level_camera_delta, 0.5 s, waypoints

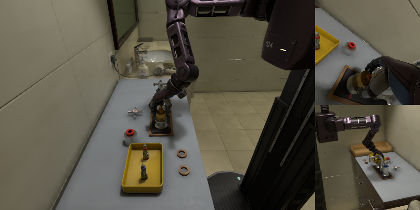R 2 407 572, 1 100 0, -97 1 24, 46, tips 12 10 104, 20 69 105, 6 69 105, -8 34 55, -18 33 50. Base. Camera 1321, -2 54 84, 100 3 0

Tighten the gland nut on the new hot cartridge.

R500501502500375499501t500500500i499501500m500501500r500500499l500500500 B500500500
